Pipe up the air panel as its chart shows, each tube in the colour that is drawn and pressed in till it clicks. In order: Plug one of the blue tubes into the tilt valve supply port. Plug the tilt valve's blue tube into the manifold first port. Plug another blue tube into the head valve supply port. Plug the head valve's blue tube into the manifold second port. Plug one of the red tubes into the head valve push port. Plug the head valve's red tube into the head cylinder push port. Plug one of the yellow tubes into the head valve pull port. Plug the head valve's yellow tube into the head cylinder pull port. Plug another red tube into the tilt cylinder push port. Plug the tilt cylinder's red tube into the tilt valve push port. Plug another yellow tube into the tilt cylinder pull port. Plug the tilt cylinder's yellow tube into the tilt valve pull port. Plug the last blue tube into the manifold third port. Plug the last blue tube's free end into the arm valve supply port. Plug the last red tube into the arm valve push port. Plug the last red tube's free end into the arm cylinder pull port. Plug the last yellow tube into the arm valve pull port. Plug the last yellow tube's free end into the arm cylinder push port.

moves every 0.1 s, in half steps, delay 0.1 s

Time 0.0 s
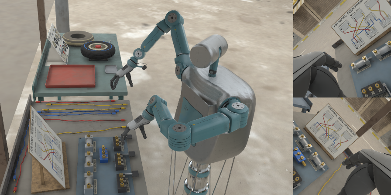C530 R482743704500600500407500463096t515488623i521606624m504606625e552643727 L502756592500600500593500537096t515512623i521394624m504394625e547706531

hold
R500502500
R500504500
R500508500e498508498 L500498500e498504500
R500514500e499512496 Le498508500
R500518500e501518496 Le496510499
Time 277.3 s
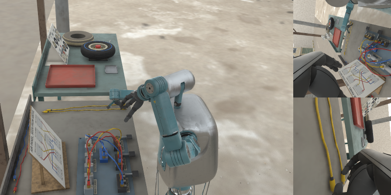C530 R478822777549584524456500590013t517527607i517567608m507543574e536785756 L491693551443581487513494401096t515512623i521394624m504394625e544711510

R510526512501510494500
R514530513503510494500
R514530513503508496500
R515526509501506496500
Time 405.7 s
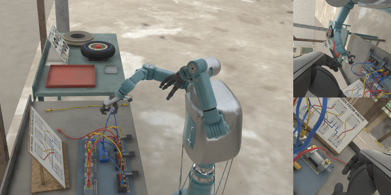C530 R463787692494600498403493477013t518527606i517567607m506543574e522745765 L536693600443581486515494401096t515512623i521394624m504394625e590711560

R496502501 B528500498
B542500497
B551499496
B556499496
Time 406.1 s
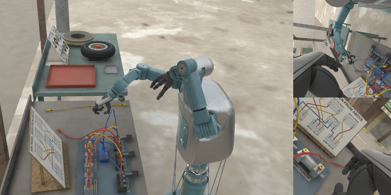C530 R448787691493600498403493478013t518527606i517567607m506543574e511745764 L522693599443581487514494401096t515512623i521394624m504394625e578711558

B556499496
B552499497
B543499497
B531499497
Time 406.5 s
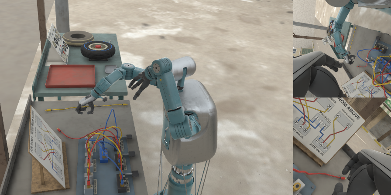C530 R424787690494600498402494479013t518527606i517567607m506543574e488745762 L496693597443581487513494401096t515512623i521394624m504394625e552711556

B517500498
hold
hold
hold
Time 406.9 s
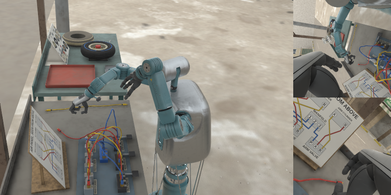C530 R418787690494600498402493479013t518527606i517567607m506543574e479745762 L489693597443581488512494401096t515512623i521394624m504394625e542711555

hold
hold
hold
hold
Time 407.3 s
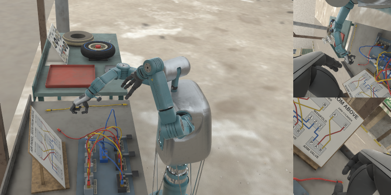C530 R418787690494600498402493479013t518527606i517567607m506543574e480745762 L490693597443581488513494401096t515512623i521394624m504394625e543711555

hold
hold
R487510504508496502500
R474520509518490503500
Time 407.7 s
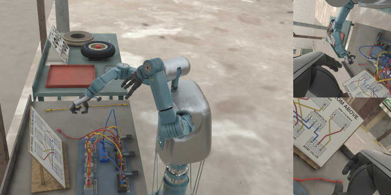C530 R418787691493600499402493479013t518527606i517567607m506543574e479745762 L490693597443581488513494401096t515512623i521394624m504394625e543711555

R461534513525484507500
R450542515531480508500
R446548516535478511500
R444552516535476511500
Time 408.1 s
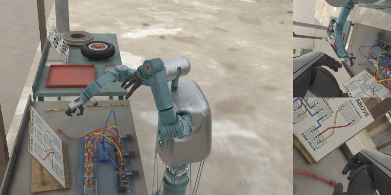C530 R408795694488598517406494466013t518527606i517567607m506543574e478746757 L490693597443581488513494401096t515512623i521394624m504394625e543711555

R444558518533474510500
R444562518532474512500
R448568514528472514500e494528468
R453568511522470512500
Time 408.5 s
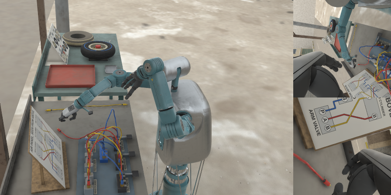C530 R396807698475590537415498448013t518527606i517567607m506543574e476751749 L490693597443581488513494401096t515512623i521394624m504394625e543711555

R462562509517472509500
R470556506513476509500
R478544508509482508500
R486534508507486505500
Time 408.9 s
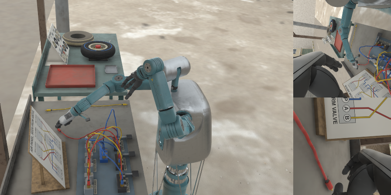C530 R388819700462583541426500432013t518527606i517567607m506543574e475758744 L490693597443581488513494401096t515512623i521394624m504394625e543711555

R493518505504492503500
hold
hold
hold
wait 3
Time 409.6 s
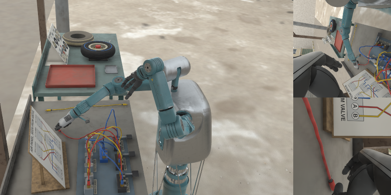C530 R386823701458581541430500429013t518527606i517567607m506543574e476761743 L490693597443581488513494401096t515512623i521394624m504394625e543711555

R502500500
hold
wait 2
R495510503
R490522508500502500500
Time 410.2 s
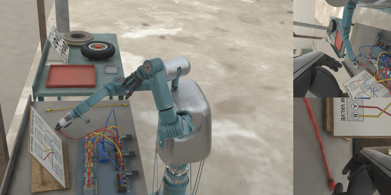C530 R386823701458581541430500429013t518527606i517567607m506543574e476761743 L490693597443581488513494401096t515512623i521394624m504394625e543711555

R488528510
R486528509
R488526512
R490522510500502500500
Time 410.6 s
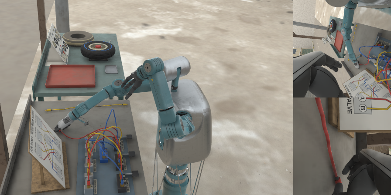C530 R384829703459581541429500430013t518527606i517567607m506543574e476764740 L490693597443581488513494401096t515512623i521394624m504394625e543711555

R493516507
R495514505
hold
Ri500500501
